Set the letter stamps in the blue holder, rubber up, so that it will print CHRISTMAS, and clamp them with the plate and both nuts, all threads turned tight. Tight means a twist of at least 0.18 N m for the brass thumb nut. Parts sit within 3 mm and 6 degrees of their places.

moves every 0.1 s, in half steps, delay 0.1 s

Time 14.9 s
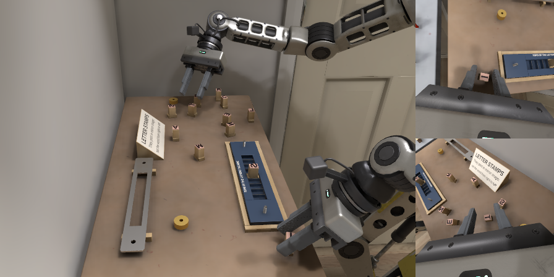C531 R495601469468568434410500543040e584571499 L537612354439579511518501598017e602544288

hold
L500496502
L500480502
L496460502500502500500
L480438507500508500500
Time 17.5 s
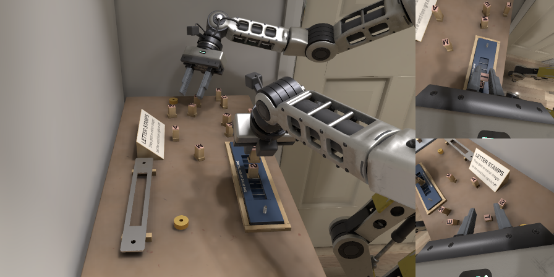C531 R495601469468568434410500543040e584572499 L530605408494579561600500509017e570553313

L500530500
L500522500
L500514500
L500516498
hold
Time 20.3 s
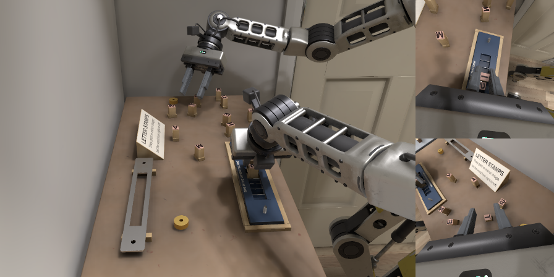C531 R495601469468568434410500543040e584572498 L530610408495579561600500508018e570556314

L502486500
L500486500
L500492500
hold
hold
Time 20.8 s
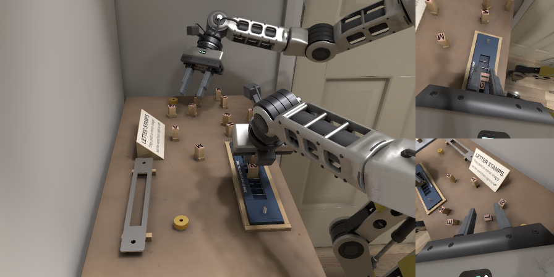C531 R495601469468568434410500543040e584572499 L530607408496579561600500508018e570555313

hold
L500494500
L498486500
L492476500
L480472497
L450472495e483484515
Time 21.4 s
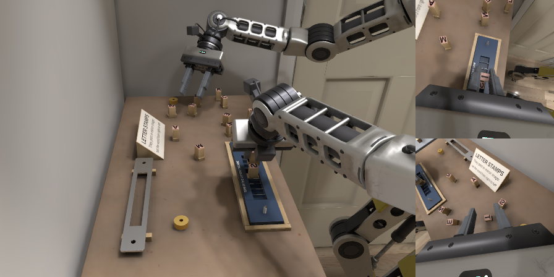C531 R495601469468568434410500543040e584572499 L529604408495579561600500508018e569553314

L422474496e474486529
L412482495e472492536
L422494496
L450520497
L480546499500500502500
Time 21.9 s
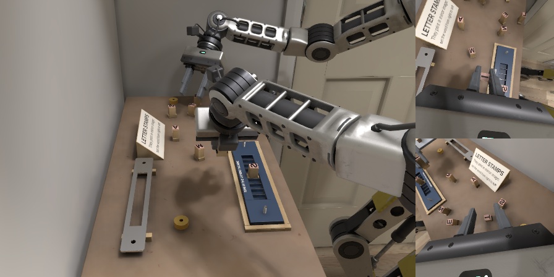C531 R495601469468568434410500543040e584572498 L510600407496579561600499508018e563552322

L496558498
L500552498
L500536500
L500522500
L500510500
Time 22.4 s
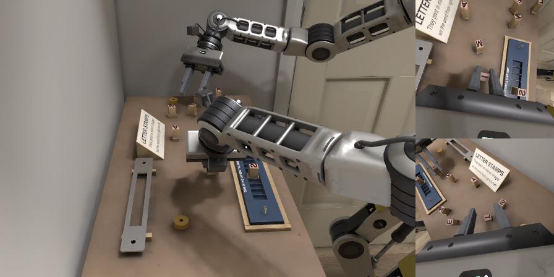C531 R495601469468568434410500543040e584572499 L509612407495579561600500508018e564557324

L500506500
hold
hold
L500500500
hold
L500500500500500500515
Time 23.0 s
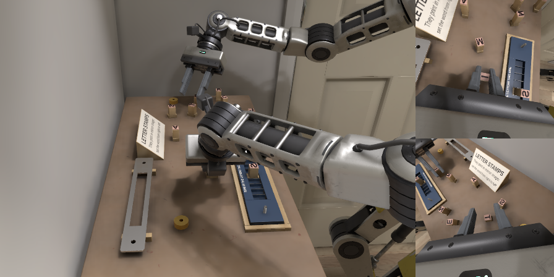C531 R495601469468568434410500543040e584572499 L509613407495579561600500508017e564557325

hold
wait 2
L500498500
L500484500
L500468500
L500448500
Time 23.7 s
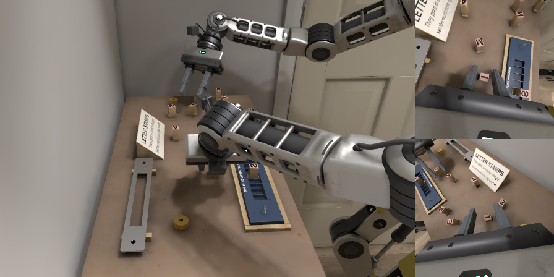C531 R495601469468568434410500543040e584572499 L509611407495579561600500508032e563556324

L500438500502500500508
L502452500508500500500
L502476500514500501500
L502498500518500501500
L500506498518500501500
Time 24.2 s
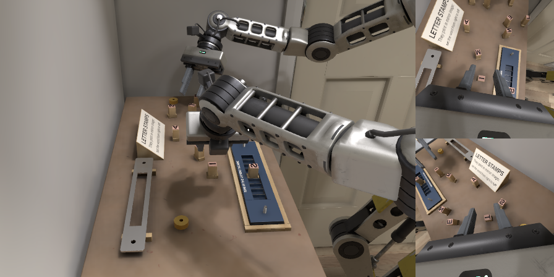C531 R495601469468568434410500543040e584572498 L509600407495574567600500508040e565554320

L500508498512500501500
hold
hold
hold
L500512500
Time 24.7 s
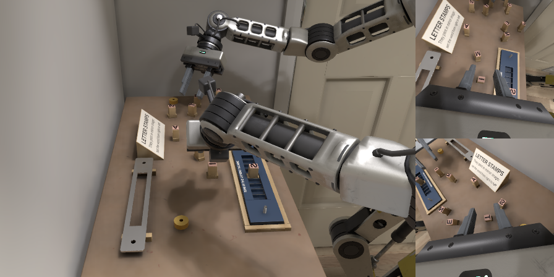C531 R495601469468568434410500543040e584572499 L509601406494569572600500508040e566556319

L500526500500498500500
L500538502
L498540500
L498532500
L500518500
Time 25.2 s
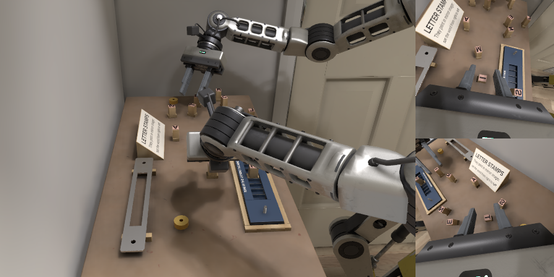C531 R495601469468568434410500543040e584572499 L509609406494570572600500509040e567560321

L500508500
hold
hold
L500500500500500500473
hold
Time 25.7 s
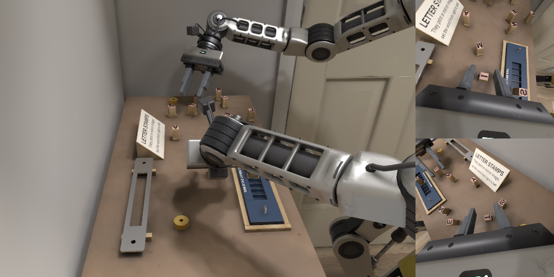C531 R495601469468568434410500543040e584572499 L509611406494569572600500509038e567561321

hold
hold
L500496500
L500480500
L502460500
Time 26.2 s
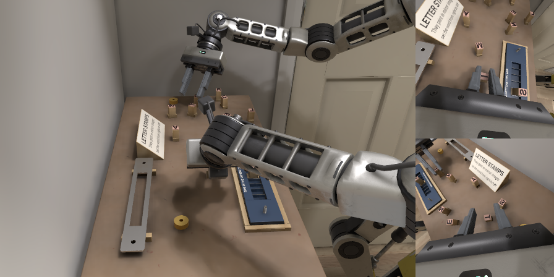C531 R495601469468568434410500543040e584572499 L509608407494569572600500509017e567560321

L510438501
L526428501
L558450503
L586482507
L586508507e528490462
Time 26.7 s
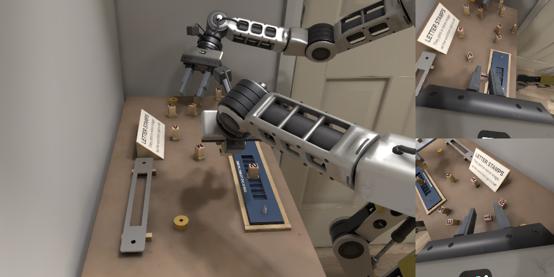C531 R495601469468568434410500543040e584572498 L523596408493570572600501509017e570554313

L568518506
L536514502
L512508501
hold
hold
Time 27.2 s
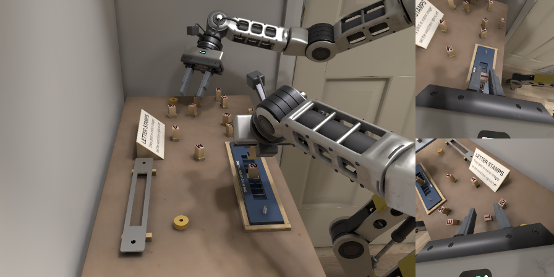C531 R495601469468568434410500543040e584572498 L530599408494569572600500509017e573553309

hold
L502504500
L504510500
L502524500
L500536500500498500500
L500536500
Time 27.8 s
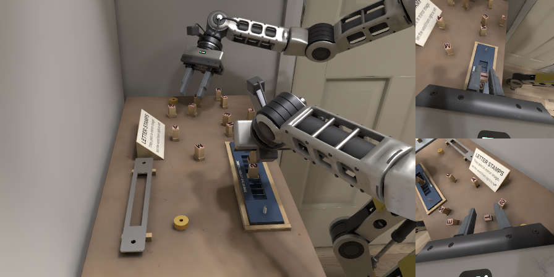C531 R495601469468568434410500543040e584572498 L530604408494569572600500509017e574555309

L500530500
L500522500
L500516500
L502510500
hold
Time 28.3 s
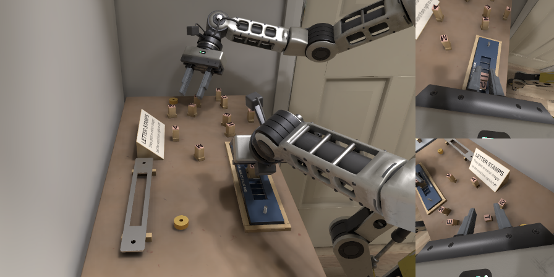C531 R495601469468568434410500543040e584572498 L530609408493569572600500510017e574558310

hold
R500512500
R500526498
R500538498
R500540498
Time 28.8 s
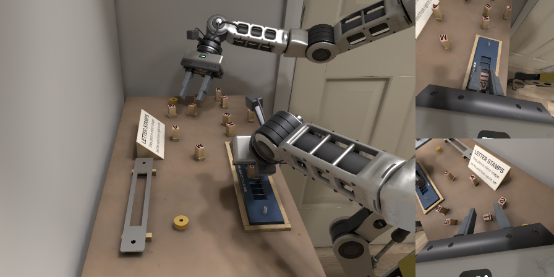C531 R495606469468568434410500543040e584573498 L530609408493569572600500510017e574558310

R500532498
R500518500
R500508500
R500502500500500500474 L502500500500500498511
hold
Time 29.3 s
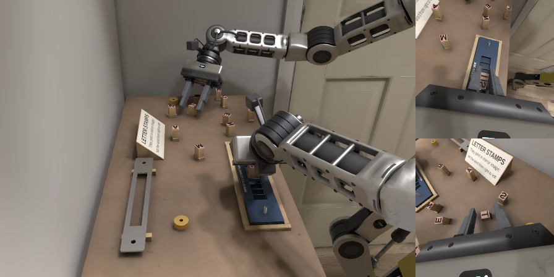C531 R495610469469568434410500543017e584573497 L530609408493569572600500509028e574558310

L500500500500500500500
hold
R500496500 L498498500
R500480500 L500484500
R500460498 L500468498
R505438490500498502500 L498452492
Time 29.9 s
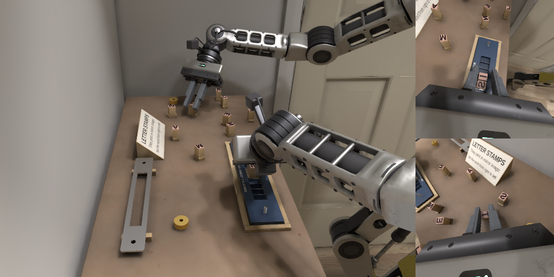C531 R495608469468568434410500543017e584573498 L530607408493569572600500509028e574556310

R511428477500496500500 L497444480500500500512
R527446445500488500500 L493454450
R539472416498482500500e507522480 L491470417500502500500
R548492396498480500500e510532468 L488480397
R550496393500478500500e508528468 L484482391
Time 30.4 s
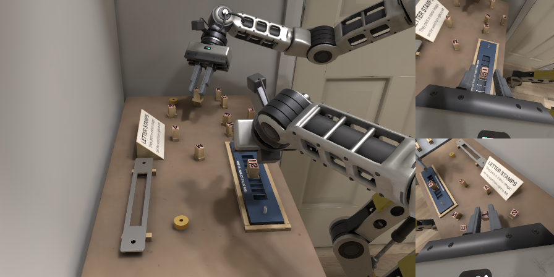C531 R501595455474568431406500535017e585576495 L529596395493570572600500509040e582550300

R550500393500478500500e504524466 L486482393
R550502395500478500500e502520464 L487484403
R550500395500478500500e500518460 L492490431
R552500395500478498500 L494496464
R550500395500478498500 L497500486
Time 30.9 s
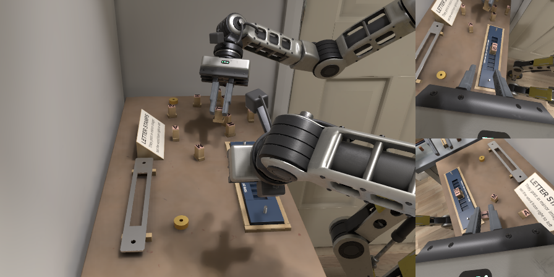C531 R515595426489568427401500515017e586582485 L526592371494569572600500509040e590545294

R550500395498478500500
R550504395498480500500
R548510398500480500500
R539518418500484500500e501508452
R527520443500488500500e506508462
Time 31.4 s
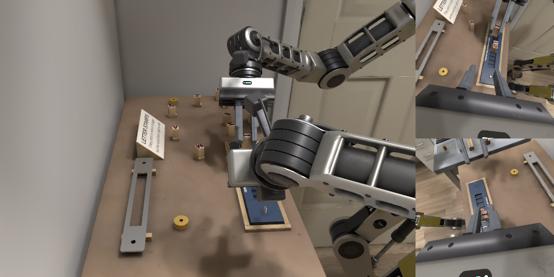C531 R528596398503568427400500496017e585583473 L525592370494570572600500509040e590545294

R516514471
R505506490
hold
hold
hold
